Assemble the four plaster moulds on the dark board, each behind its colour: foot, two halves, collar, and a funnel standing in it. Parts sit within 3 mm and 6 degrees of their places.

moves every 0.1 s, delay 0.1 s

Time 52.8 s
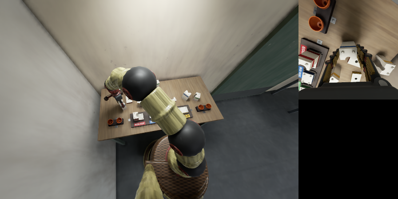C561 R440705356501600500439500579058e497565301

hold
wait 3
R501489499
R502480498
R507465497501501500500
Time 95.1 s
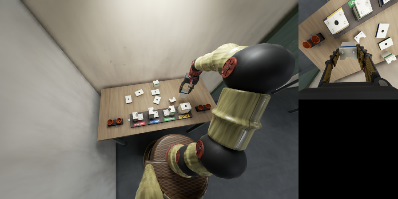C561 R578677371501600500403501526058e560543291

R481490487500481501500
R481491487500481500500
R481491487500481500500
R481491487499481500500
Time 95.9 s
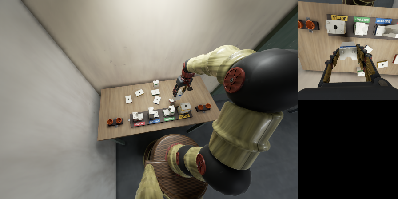C561 R562671361501600500405501470058e554537279

R482494487500481500500
R482495487500481500500
R482495487500481500500
R481495487500481501500
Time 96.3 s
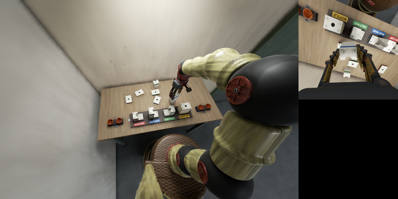C560 R553669356501600500419501441058e551535272

R482496486499482501500
R482497487499482500500
R482498487500481500500
R482498487500481500500
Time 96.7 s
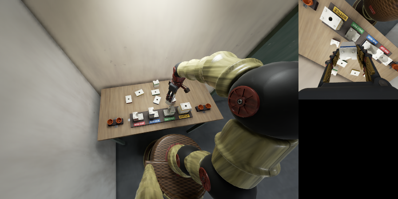C560 R546669351501600500435501424058e550535269

R482498487500481501500
R482500486500481501500
R482502486500481501500
R482503487500481500500
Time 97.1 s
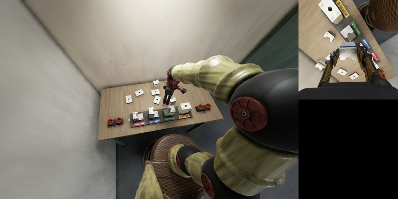C560 R538669346501600500459501409058e548534265

R482505487499481500500
R482508487499481500500
R482511487500481501500
R482517486500481501500
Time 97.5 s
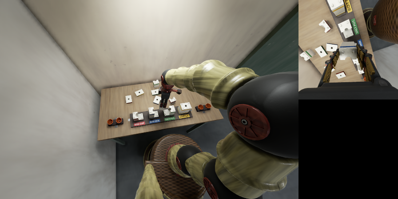C560 R528673341502600500490500401058e546534264

R483522486500482500500
R486529489500485500500
R491531493500490501500
R496525496500495501500
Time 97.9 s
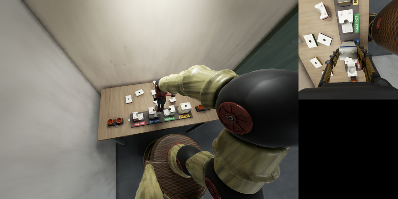C560 R522682337502600501512500401058e544536269

R500515498
R501505498
hold
R501497499
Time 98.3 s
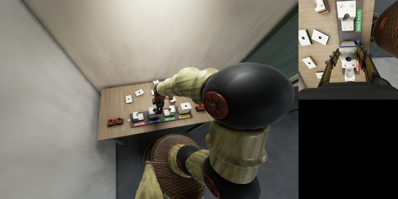C560 R521690335501600501517500401058e542539273

hold
hold
hold
hold
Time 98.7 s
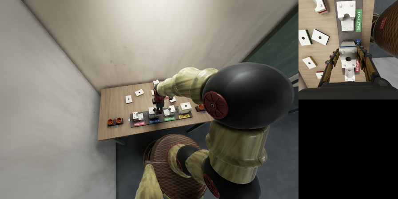C560 R521690336501600501517500401058e542539274

R502498499
hold
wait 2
R500499499
R498500498
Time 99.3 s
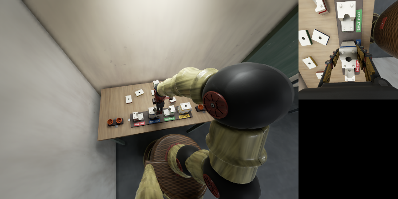C560 R521690336501600501516500401058e542539274

R497501498
R498501498
R499502499
R500503499
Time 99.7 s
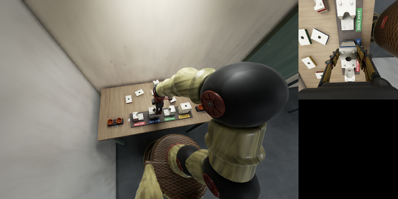C560 R520692335502600501516500401058e541540275

R501503499
R501502499
R501501499
R501500499
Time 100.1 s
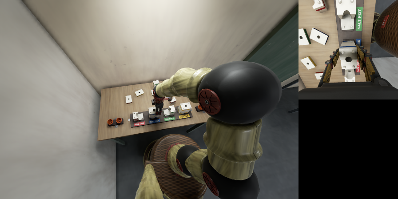C560 R520694335501600501516500401058e541540276

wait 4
R501499499500500500513
hold
hold
hold
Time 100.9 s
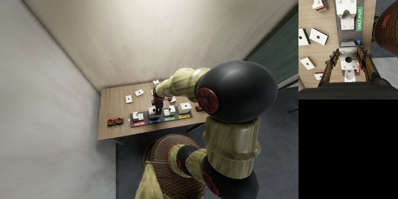C560 R520694335501600500517500401058e540540277

hold
hold
hold
hold
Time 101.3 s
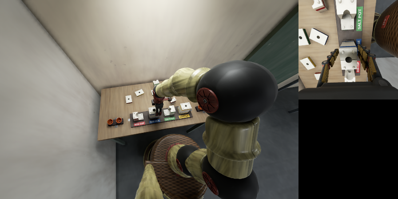C560 R520694336501600500517500401071e540540277

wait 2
R501491498
R501482499
R501469501500501500500
R501461505500503500500
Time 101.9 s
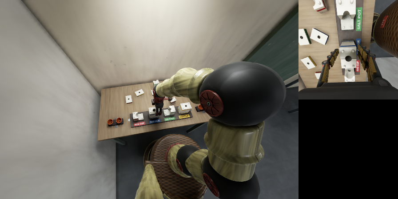C560 R520691335501600501517500401071e541539274

R501462514500507500500
R501470524500511500500
R502482535500515500500
R502492541500518500500
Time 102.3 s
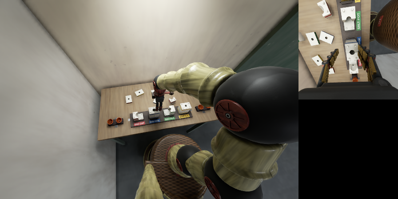C560 R520676344501600501504501400071e543536272

R502499543500520500500
R503503542500520500500
R503505541501520501500
R503506541501520500500
